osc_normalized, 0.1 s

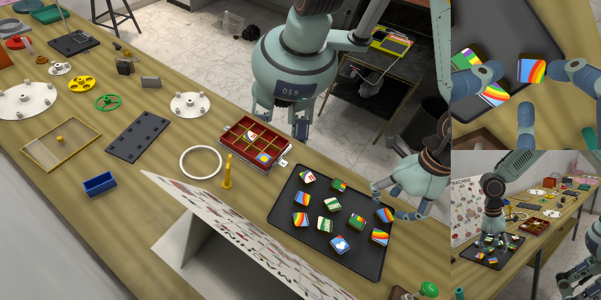R 518 173 76, -1 0 -100, 6 100 0, 45, tips 0 -31 146, 26 15 146, -26 15 146. Base. Camera 850 -203 609, -63 -3 -78, -10 99 4

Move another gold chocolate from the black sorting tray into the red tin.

[0.001, 0.008, -0.030, 0.001, 0.000, -0.014, 0.36, 0.000, 0.000, 0.000, 0.000, 0.000, 0.000, 0.000, 0.000, 0.000, 0.000, 0.000, 0.000]
